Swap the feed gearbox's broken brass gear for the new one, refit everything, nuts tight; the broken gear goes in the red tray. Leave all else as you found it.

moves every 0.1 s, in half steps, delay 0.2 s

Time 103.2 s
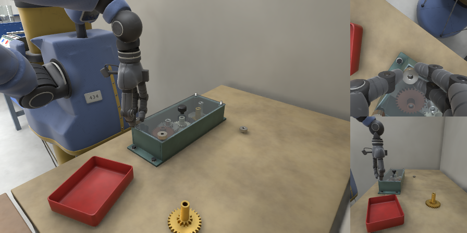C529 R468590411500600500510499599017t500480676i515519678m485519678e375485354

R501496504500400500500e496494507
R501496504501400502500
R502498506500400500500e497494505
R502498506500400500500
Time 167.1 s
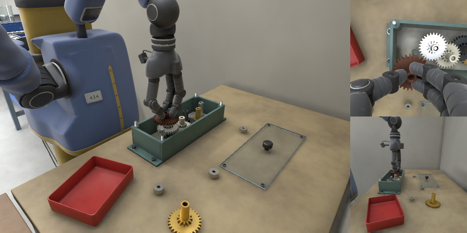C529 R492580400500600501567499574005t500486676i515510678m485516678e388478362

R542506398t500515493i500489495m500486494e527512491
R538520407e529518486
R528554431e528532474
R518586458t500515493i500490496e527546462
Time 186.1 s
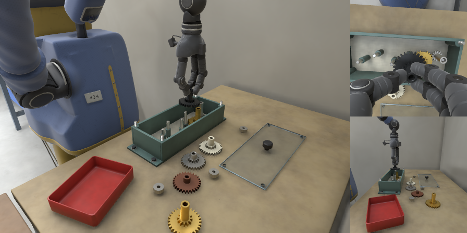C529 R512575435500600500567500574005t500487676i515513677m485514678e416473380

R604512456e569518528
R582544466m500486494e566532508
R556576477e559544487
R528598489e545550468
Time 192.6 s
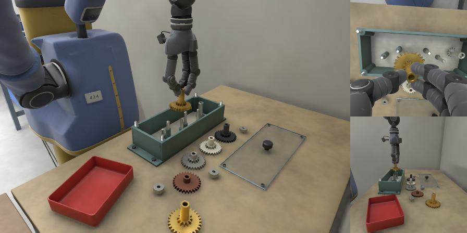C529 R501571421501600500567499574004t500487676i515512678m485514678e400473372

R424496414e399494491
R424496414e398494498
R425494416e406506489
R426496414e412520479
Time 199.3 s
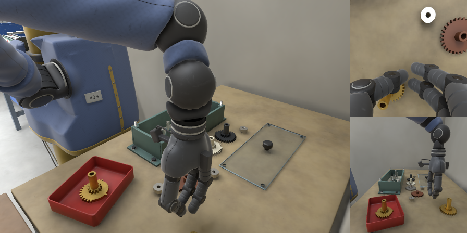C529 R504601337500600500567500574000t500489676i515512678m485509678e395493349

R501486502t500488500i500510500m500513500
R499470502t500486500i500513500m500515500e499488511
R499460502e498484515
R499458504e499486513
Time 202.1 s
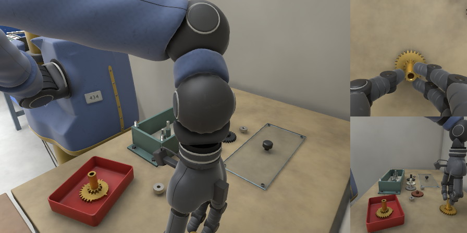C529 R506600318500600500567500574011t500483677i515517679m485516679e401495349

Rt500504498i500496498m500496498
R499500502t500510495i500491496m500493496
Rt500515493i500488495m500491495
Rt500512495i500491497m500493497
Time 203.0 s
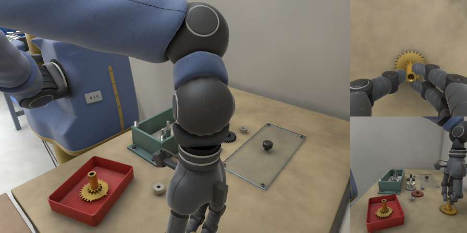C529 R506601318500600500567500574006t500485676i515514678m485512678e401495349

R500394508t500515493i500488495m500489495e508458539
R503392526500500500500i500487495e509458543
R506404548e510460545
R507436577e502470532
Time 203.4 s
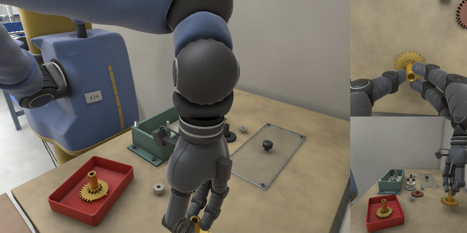C529 R506587318500600500567500574005t500486676i515514678m485512678e401488355

R510466603500498500500e497478521
R511488615e497488511
R512494617e500492508
R512496619e504494507
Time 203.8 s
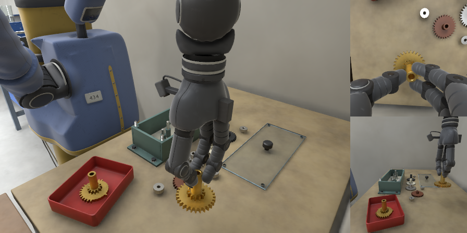C529 R508573333500600500567500575005t500486676i515514678m485512678e400481362

R515496620e506482523
R514498618502498499500e509474535
R512496619e511480528
R510496617e515490517
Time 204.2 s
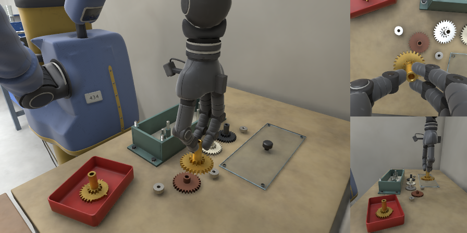C529 R510573354500600499566500575005t500486676i515514678m485512678e399477366

R512498617502498499500e520496511
R512498619e524496512
R514496618e529496515
R514496618e531498517
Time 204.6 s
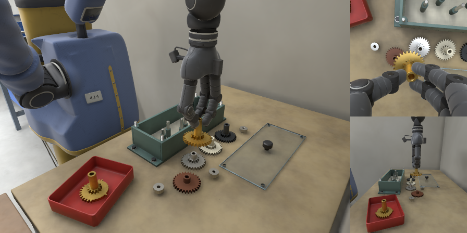C529 R513573381500600499565501576005t500486676i515514678m485512678e402473372

R514496618e534498518
R512496619502498499500e539498521
R512496619e540498525
R512498619e542498528
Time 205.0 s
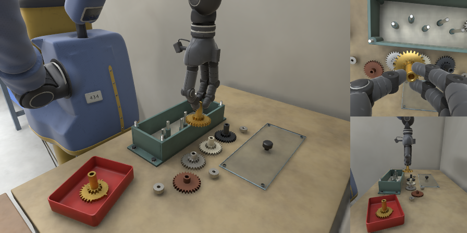C529 R516573405500600499565500576005t500486676i515514678m485512678e408472377

R514498616e545498530
R511510607502498499500e547504523
R509524591e547512515
R506534554e537520499
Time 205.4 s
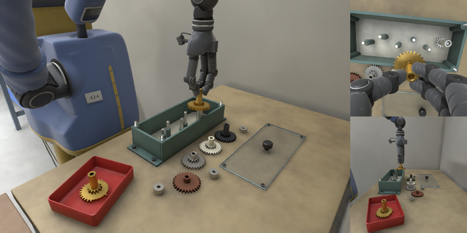C529 R518573430500600499564500576005t500486676i515514678m485512678e417470384

R504536522e525522485
R499524504e512516482
hold
R501496502
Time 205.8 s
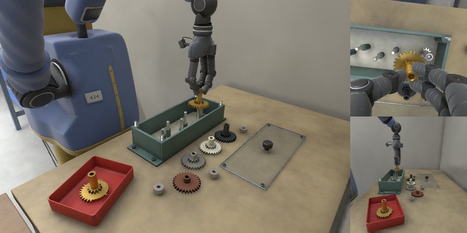C529 R520580442500600499564500577005t500486676i515514678m485512678e425473386

Ri500486494m500490496
hold
hold
hold
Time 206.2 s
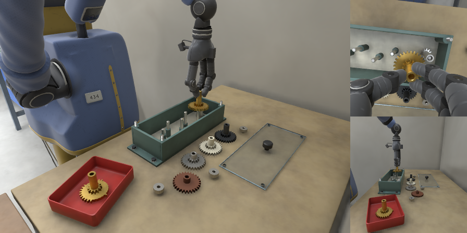C529 R520581442500600500564500577005t500486676i515514678m485512678e425473385

R499500502500498500500
R499502504
R501504504500496500500
R501504504
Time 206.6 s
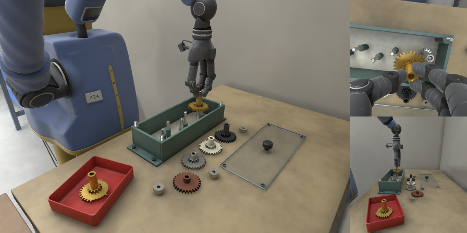C529 R520582442500600500563500577005t500486676i515514678m485512678e425473385

R499504502
R499504502
R499504502
R501506502
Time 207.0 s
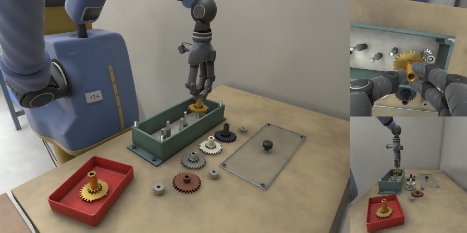C529 R520583442500600500562500578005t500486676i515514678m485512678e426474384

R501506502
R501506502
R500506500
R500506500
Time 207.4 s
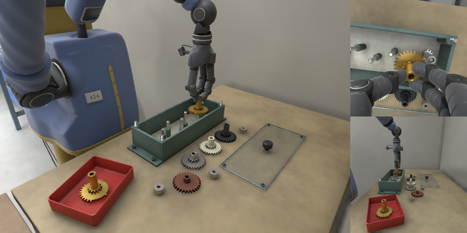C529 R520585442500600500562499578005t500486676i515514678m485512678e427475383

R500506500
R501506502
R500506500
R500506500
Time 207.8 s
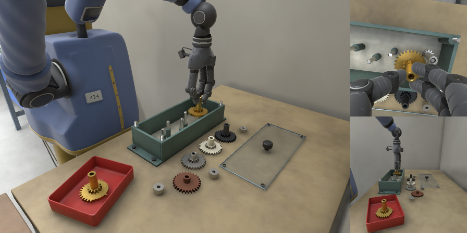C529 R520587442500600500562499578005t500486676i515514678m485512678e427476382

R499506502
R501508502
R501510502
R501510502e505502503
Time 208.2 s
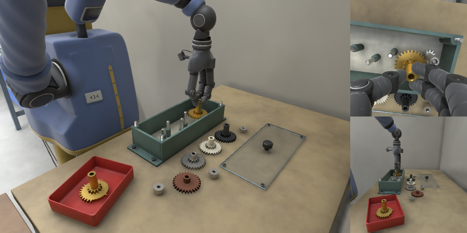C529 R520589441500600501562499578005t500486676i515514678m485512678e428477381

R501510502
R501508502
R500510500
R500510500
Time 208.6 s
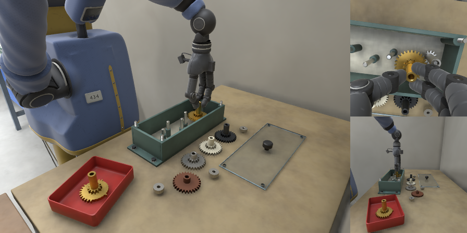C529 R520592442500600500562499578005t500486676i515514678m485512678e429478381

R501510502
R502512501498500501500
R502512501
R501510502
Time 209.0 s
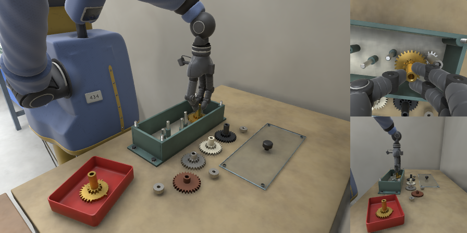C529 R520594442500600501562499578005t500486676i515514678m485512678e430479380

R500508500
R502508499
R502508499
R502506501
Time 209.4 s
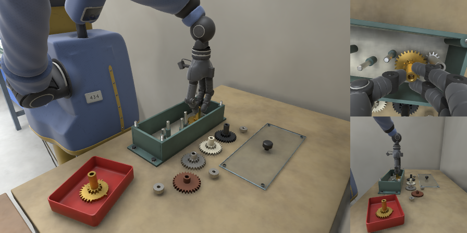C529 R520597442500600500562500578004t500486676i515514678m485512678e431480380

R501496502
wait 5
Rt500513494m500491496
R502498499t500507498i500493498m500496499
Rt500499500i500501500m500501500
Rt500498500i500501500m500502500
Rt500497500i500502500m500503500
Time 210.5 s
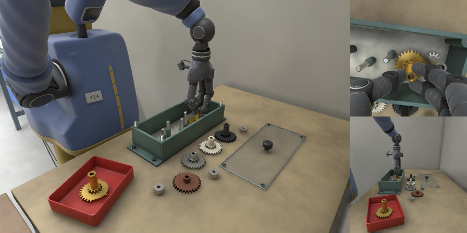C529 R520597442500600500562500578005t500486676i515514678m485512678e432481380

R501496502t500497500i500503500m500504500
R501492502t500496500i500504500m500507500
R501478502t500496500i500504499
R504464499i500503499
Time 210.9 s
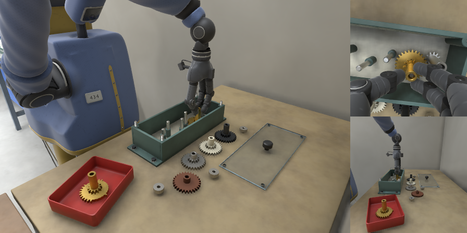C529 R520597441500600500562500578010t500483676i515517678m485514678e432481380

R519446487500502500500
R540438469500504500500t500499500i500500501e493480522
R563454449500506500500e510488524
R578482434i500499500e530504521
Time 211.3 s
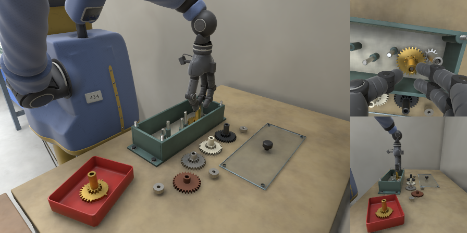C529 R520592441500600500562500578020t500479676i515521678m485520678e430478381

R581514431498504501500e546522511
R571536440498506501500e550530501
R544548464e541532489
R517548487498504499500e525528483
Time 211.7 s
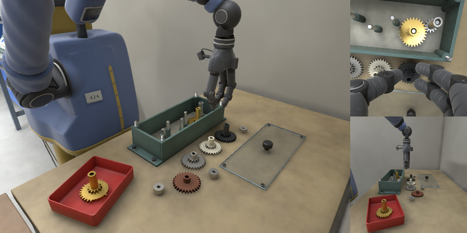C529 R536586427500600501565500576020t500478676i515521678m485521678e434478385

R502530499
hold
hold
hold
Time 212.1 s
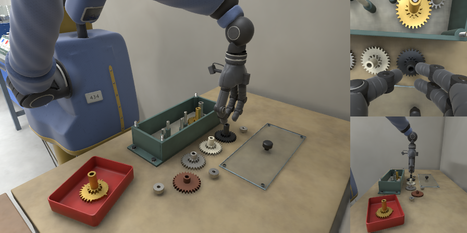C529 R542595422499600500567500574020t500478676i515521678m485521678e440483384

R499512504
R499524504
R499530502
R501524502t500504500i500496500m500497500
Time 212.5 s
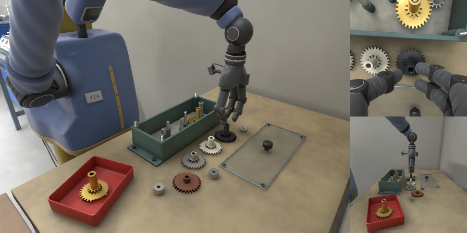C529 R542596422500600500567500574020t500478676i515521678m485521678e440484383

R501518502m500496500
R499512502t500504500i500496500m500496500
R499506502t500504500i500495500m500496500
R499502502t500504500m500496500
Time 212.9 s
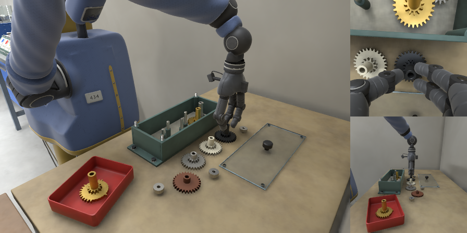C529 R542602422500600500567500574015t500481676i515518678m485519678e442487381

Rt500504500i500501500m500496500
R501500502t500501500i500499500m500501500
Rt500506497i500494498m500496498
Rt500510495i500490496m500492496
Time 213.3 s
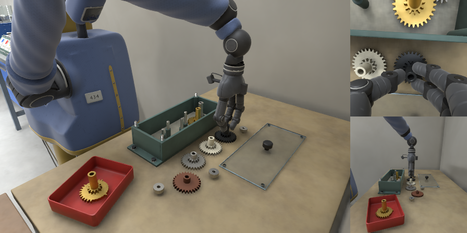C529 R542603422500600500567500574009t500484677i515516678m485515678e442487381

R499500504t500511495i500490496
Rm500492497
hold
Ri500492498
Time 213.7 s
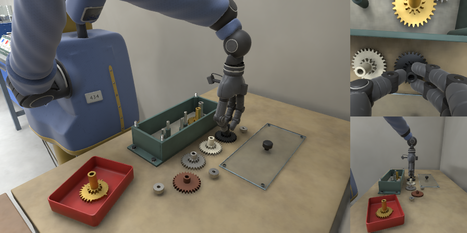C529 R542603422500600500567500574006t500486676i515514677m485514677e443487381

R501486502
R501468502e490486511
R501438502i500491497e482472519
R499410504500502500500t500512495i500490496m500490497e476462527
R492396508500506500500t500514494i500489495m500489496e468458529
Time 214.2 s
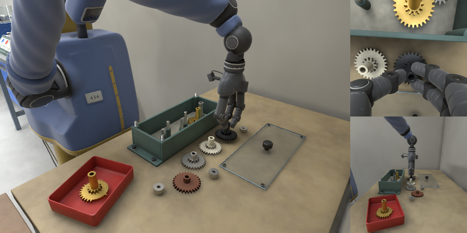C529 R542599422500600500567500574006t500486676i515514678m485514677e442486381

R475398515500506500500e459456527
R450416523500506500500e447462512
R423450537500506500500i500489495e439474489
R404480545500506500500e439486472
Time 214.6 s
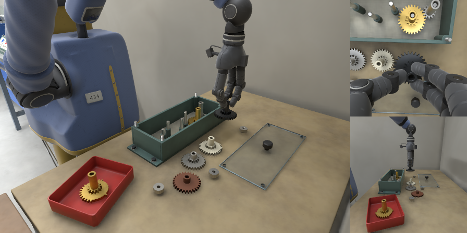C529 R538579424500600500570500572005t500486676i515513678m485514677e434477387

R397492549500506500500e440492466
R402504546501506502500e450500466
R412520542501504502500e464508464
R438532531501504502500e483514467
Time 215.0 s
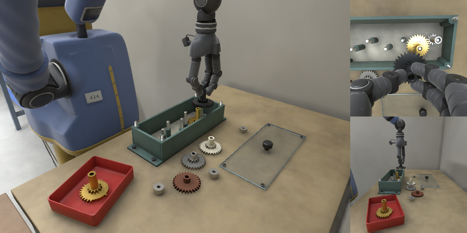C529 R519575433501600500573499568005t500486676i515513678m485514677e420473383

R471538516e504520474
R494532508e512518484
R501516504
hold
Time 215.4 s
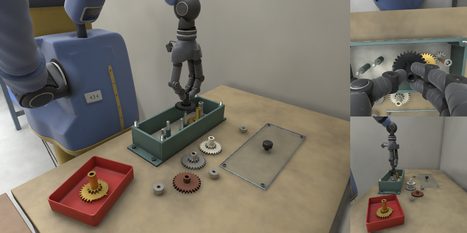C529 R508582437501600499575500567005t500486676i515513678m485514677e416475377

hold
hold
R499498502
R499502504
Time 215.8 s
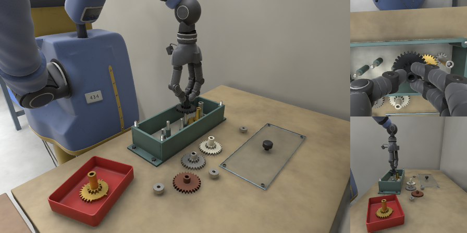C529 R508584437501600500575500567005t500486676i515513678m485514677e417476376

R499504504500502500500
R499504504
R499504504
R499504504
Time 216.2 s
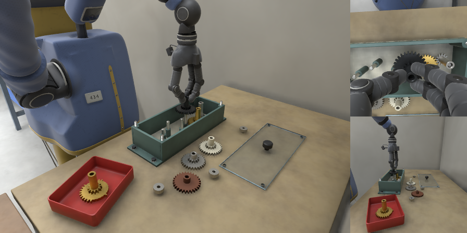C529 R508585437500600500575500566005t500486676i515513678m485514677e417476376

R501504502
R501506502
R499506502
R499506502
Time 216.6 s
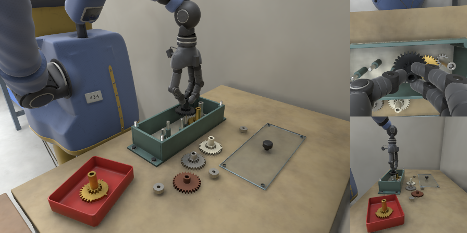C529 R508586438500600500575500566005t500486676i515513678m485514677e418477375

R501504502
R501506502
R501506502
R500506500
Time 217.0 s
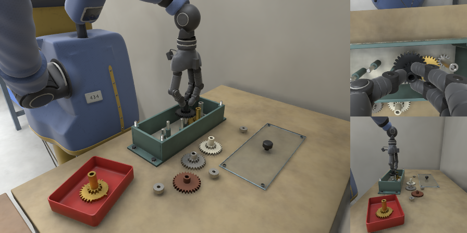C529 R508588437500600500575500566005t500486676i515513678m485514677e419478374

R498506501
R499506502
R499506502
R501506502
